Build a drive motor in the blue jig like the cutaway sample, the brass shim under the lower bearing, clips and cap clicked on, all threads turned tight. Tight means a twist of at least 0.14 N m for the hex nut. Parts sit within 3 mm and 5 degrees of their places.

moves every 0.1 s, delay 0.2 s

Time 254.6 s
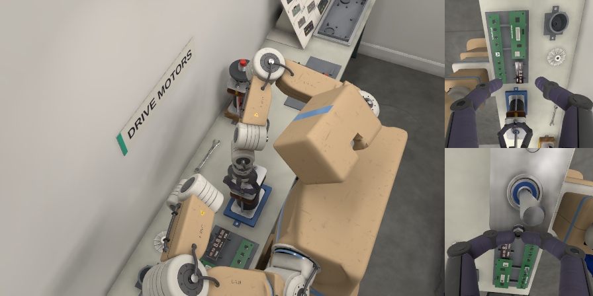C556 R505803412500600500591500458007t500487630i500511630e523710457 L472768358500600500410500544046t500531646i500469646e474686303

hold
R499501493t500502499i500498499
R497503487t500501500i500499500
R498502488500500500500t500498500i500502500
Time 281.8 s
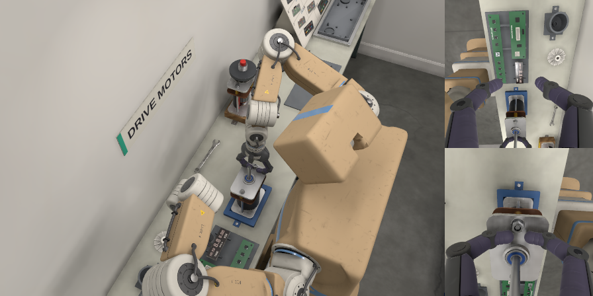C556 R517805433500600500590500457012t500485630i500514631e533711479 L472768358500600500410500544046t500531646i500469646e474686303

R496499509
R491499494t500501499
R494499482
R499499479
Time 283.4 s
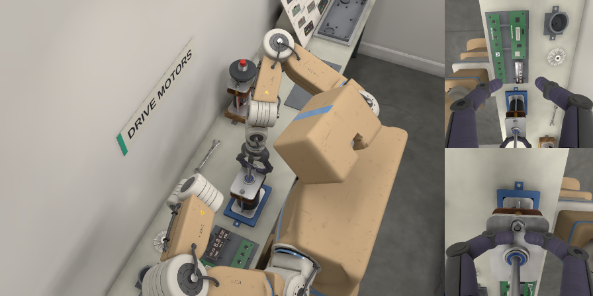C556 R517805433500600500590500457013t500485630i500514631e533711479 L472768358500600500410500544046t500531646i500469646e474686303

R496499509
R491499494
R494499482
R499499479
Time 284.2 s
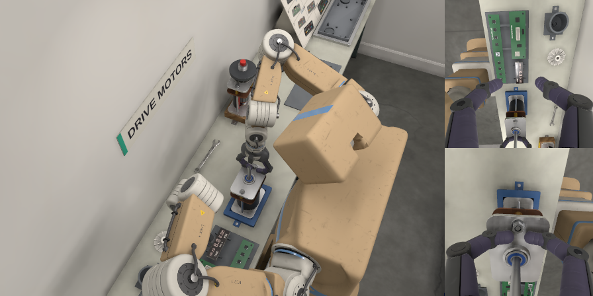C556 R517805434500600500590500457013t500484631i500514631e533712479 L472768358500600500410500544046t500531646i500469646e474686303

R496499509
R491499494
R494499482
R499499479
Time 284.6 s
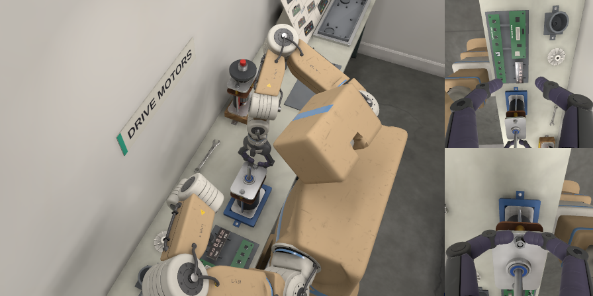C556 R517805438500600500590500457012t500485630i500514631e535712482 L472768358500600500410500544046t500531646i500469646e474686303

R507499491e497497494
R512499506
R508499517
R503500521
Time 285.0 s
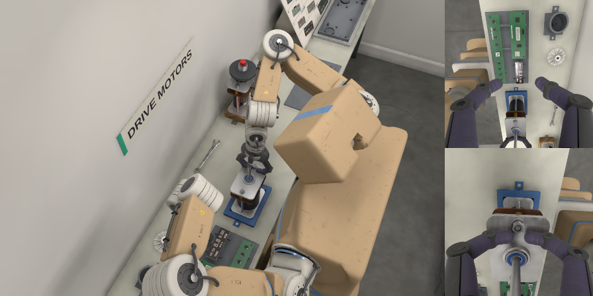C556 R517805433499600500590500457013t500484631i500514631e533711479 L472768358500600500410500544046t500531646i500469646e474686303

R496499509
R491499494
R494499482
R499499478
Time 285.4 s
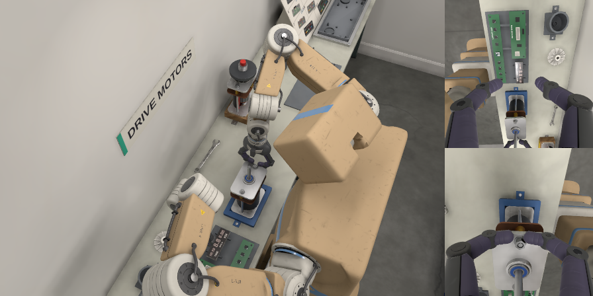C556 R517805438500600500590500457012t500485630i500514631e535712482 L472768358500600500410500544046t500531646i500469646e474686303

R501499485
hold
hold
hold
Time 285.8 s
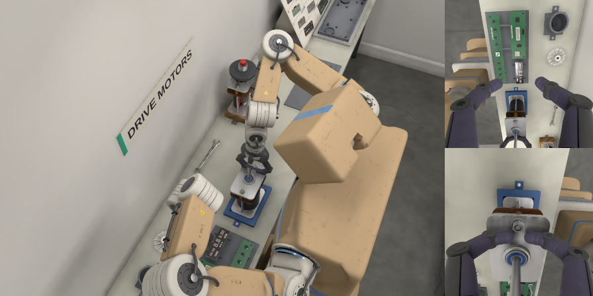C556 R516805432500600500590500457012t500485630i500514631e531712477 L472768358500600500410500544046t500531646i500469646e474686304

hold
R502498500
R507499505
R511499512
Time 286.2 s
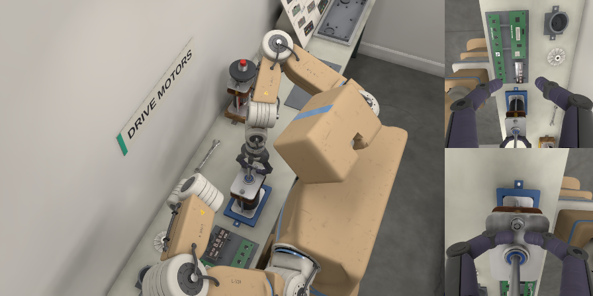C556 R516805432500600500590500457012t500485630i500514631e531712477 L472768358500600500410500544046t500531646i500469646e474686303

R508499518
R503499521
R496500509
R491499494
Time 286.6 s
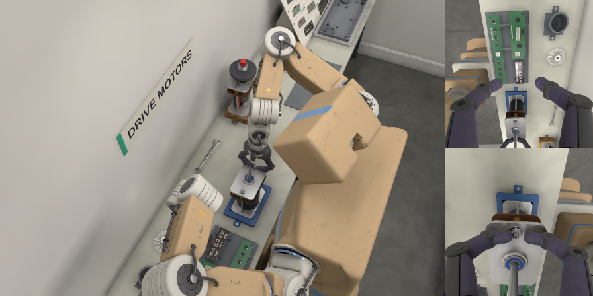C556 R518805437500600500590500457013t500484631i500514631e536712483 L472768358500600500410500544046t500531646i500469646e474686303

R494499482
R500499479
R507499490
R511499506
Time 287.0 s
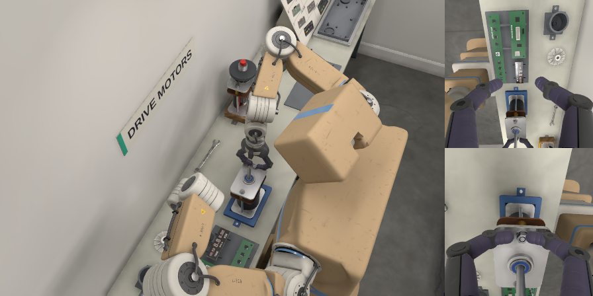C556 R516805433500600500590500457013t500485630i500515631e532713478 L472768358500600500410500544046t500531646i500469646e474686304

R508499518e512498515
R503500522
R496499509
R491499493
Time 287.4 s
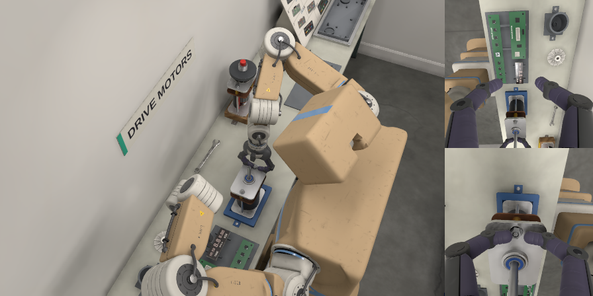C556 R518805437500600500590500457013t500484631i500514631e535712483 L472768358500600500410500544046t500531646i500469646e474686303

R494499482
R500498479
R507499491
R511499506
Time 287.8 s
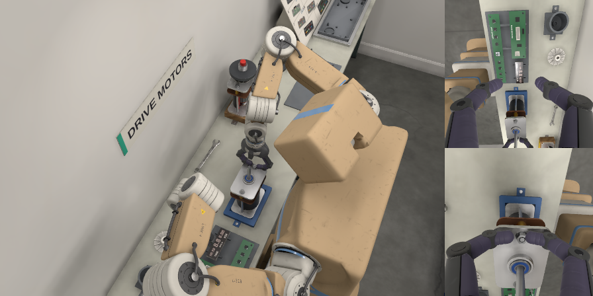C556 R516805433500600500590500457013t500485630i500515631e532712478 L472768358500600500410500544046t500531646i500469646e474686304

R508499517
R503500521
R496500510
R491499494
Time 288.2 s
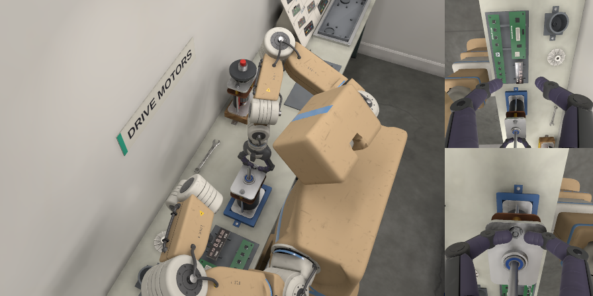C556 R518805437500600500590500457013t500484631i500514631e535713483 L472768358500600500410500544046t500531646i500469646e474686303

R494499482
R500499479
R507499490
R512499505
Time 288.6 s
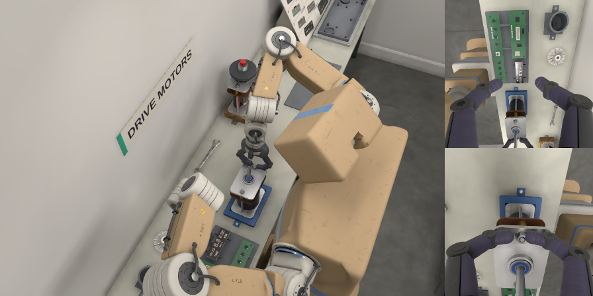C556 R516805434500600500590500457013t500485630i500515631e532713479 L472768358500600500410500544046t500531646i500469646e474686304

R509499518
R503500522
R496500510
R491499494e494499491
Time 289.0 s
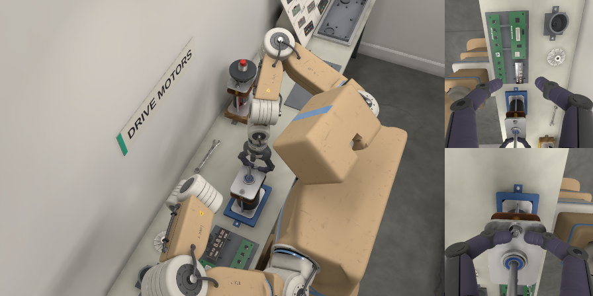C556 R518805437500600500590500457013t500484631i500514631e535713483 L472768358500600500410500544046t500531646i500469646e474686303

R494499482e489497484
R499497478
R500494484
R502490493
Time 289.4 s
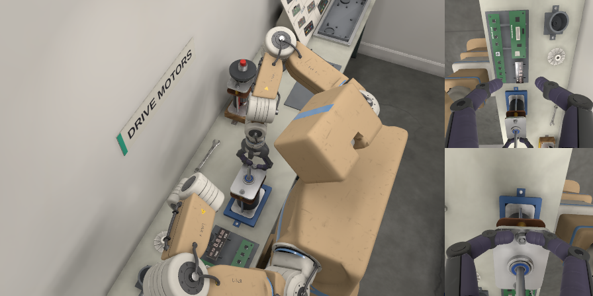C556 R516805433500600500590500457013t500485630i500515631e532712478 L472768358500600500410500544046t500531646i500469646e474686304

R502486499
R502485501
R501490501
hold
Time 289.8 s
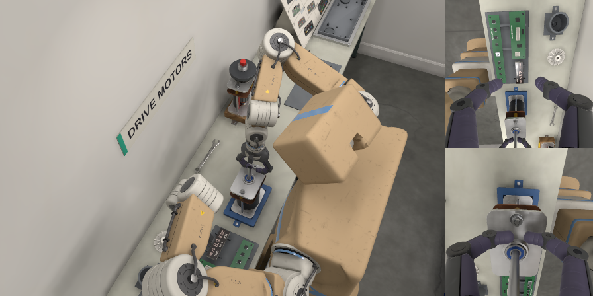C556 R516802432500600500590500457012t500485630i500514631e533709477 L472768358500600500410500544046t500531646i500469646e474686303

hold
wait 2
Rt500493506i500507506
Rt500476516i500525516
Rt500457517i500541517
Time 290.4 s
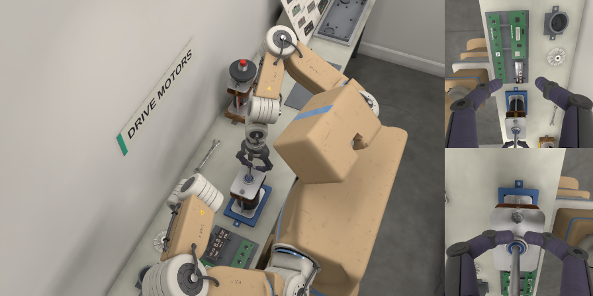C556 R516800432500600500590500457012t500485630i500514631e533709477 L472768358500600500410500544046t500531646i500469646e474686303

Rt500453510i500548510
Rt500463501i500535502
Rt500479498i500524498
hold
